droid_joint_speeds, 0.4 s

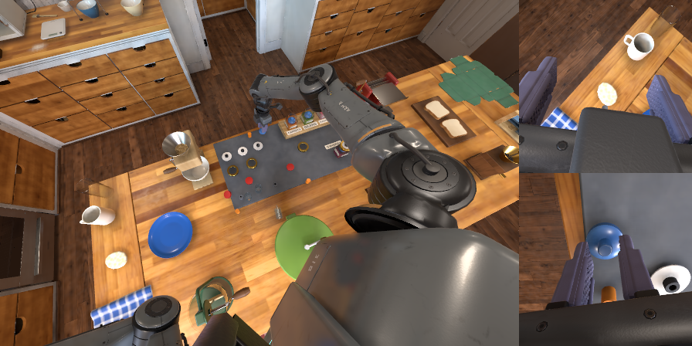R joints 70 45 -113 44 -54 15 30, 517 -529 964, 0 0 -100, -92 40 0, 28. L joints 41 -3 32 107 0 -102 -32, 613 440 1362, 71 0 -70, 0 -100 0, 94. Torso joints 660. Base. Head -54 69. Camera 192 -45 1768, 21 -30 -93, -81 -58 0

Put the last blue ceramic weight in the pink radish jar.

[-0.05, -0.06, -0.01, -0.11, 0.04, 0.05, -0.02, 0.90, 0.00, 0.00, 0.00, 0.00, 0.00, 0.00, 0.00, 0.00, 0.000, 0.000, 0.000, 0.000, 0.00, 0.00]
